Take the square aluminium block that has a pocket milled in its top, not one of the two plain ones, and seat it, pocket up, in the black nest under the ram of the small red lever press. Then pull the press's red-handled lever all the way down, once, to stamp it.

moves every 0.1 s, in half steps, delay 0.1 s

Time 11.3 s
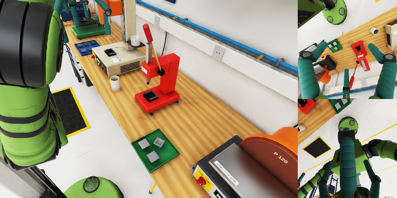C543 R461542353500600500554500416102e465520292 L428552418500600500446500584102e372530441

hold
L504510500497496501500
L511528502492488502500
L522552501485478505500
L530574501480470507497
L535590500477464512500e511526529
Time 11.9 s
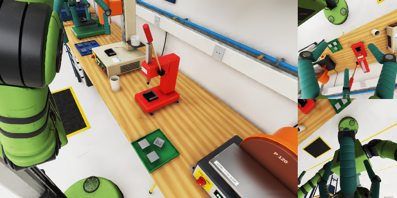C543 R461542352500600500554500416102e465520292 L429555418499600497442502581102e372531442

L534596497474460513500e511528529
L534598494475458515500e513528529
L529594489475458515500e516532532
L529592487474458517497e519536534
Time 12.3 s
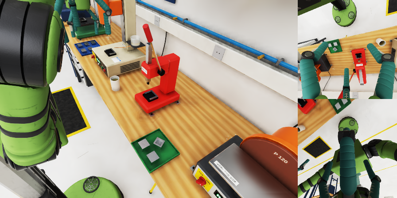C543 R461542353500600500554500416102e465520292 L435571418494598482424508565099e375537448

L528590484474458517500
L528588484475458518500
L526586483477458519500
L527582481476460521500
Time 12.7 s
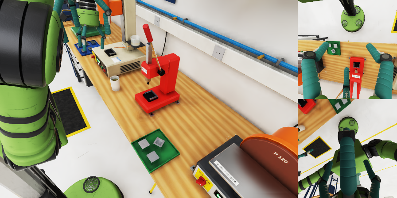C543 R461542353500600500554500416102e465520292 L439585415491594467411507545096e378542453

L528580479476460521500
L529578478476460521497
L530576476478458522500
L530574476478458522500
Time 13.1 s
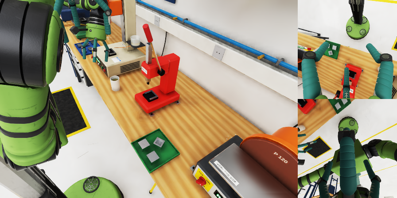C543 R461542352500600500554500416102e465520292 L444598412489588453403501524093e383547456

L533572475478458522500e531546523
L534570474478458522500e531550523
L536568475478458522497e531552523
L537566476478458522500e530550520
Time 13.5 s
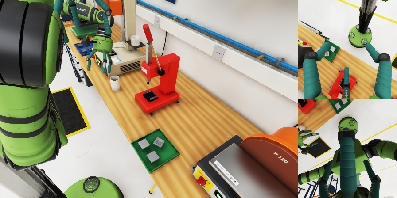C543 R461542352500600500554500416102e465520292 L449609408490580441401490502091e388554459

L539566477480458523500
L542564476480458523500
L544564477480458523500e531554514
L545562478480458523500e529558514
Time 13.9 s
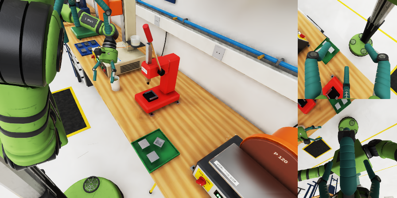C543 R461542353500600500554500416102e465520292 L455619404495572430404477482090e393561462

L545562478480458523497
L547560479481458521497
L549560480481458521500
L548560482481458521500
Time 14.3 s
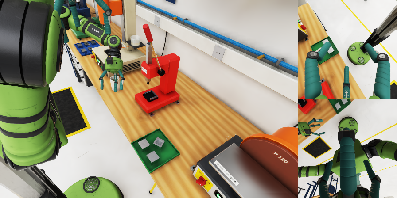C543 R461542353500600500554500416102e465520292 L462629401503563423414462465090e398570463

L550560483481458524500
L551560484481458524500
L553558485481458524500
L554558487480458523500
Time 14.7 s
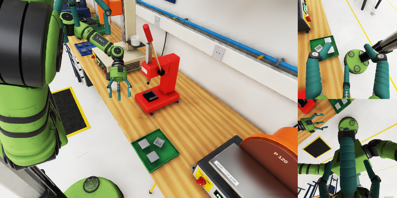C543 R461542352500600500554500416102e465520292 L470638398513556419429448452087e403577463

L554558487481458521497
L553558489481456521500
L552558491482456522500
L552558491482456522500e520544493
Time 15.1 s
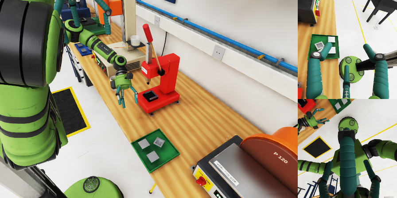C543 R461542353500600500554500416102e465520292 L479647396526550417448435445084e406586463

L551558493482456522500
L548558493482458522500
L547558495481458521497
L546558497481456521500
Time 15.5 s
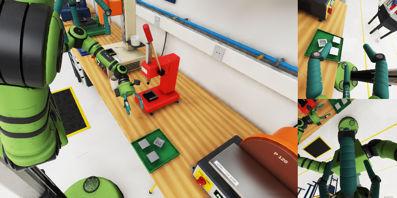C543 R461542352500600500554500416102e465520293 L486656395539546420470424442084e410593461

L544558496481456521500
L543558498481456521500
L541556497481456521500
L539556497481456521500
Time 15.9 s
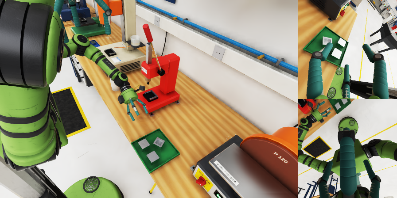C543 R461542353500600500554500416102e465520293 L493664394550543425490417445081e411601460

L534556497481456521500
L532554498481456521497
L530554497481458521500
L526552495481458521500
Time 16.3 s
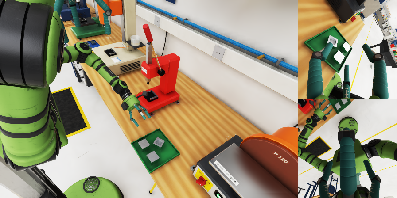C543 R461542352500600500554500416102e465520293 L499674394563542435514411456078e410613456

L520550493480458523500
L517548491480456523500
L512546491479456520500
L509542489480460518497
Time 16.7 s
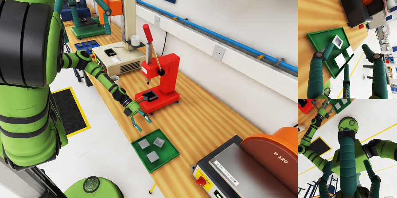C543 R461542353500600500554500416102e465520293 L503682393571544445533410472078e408623453

L504536489484466516497
L502524492488476512500
hold
hold
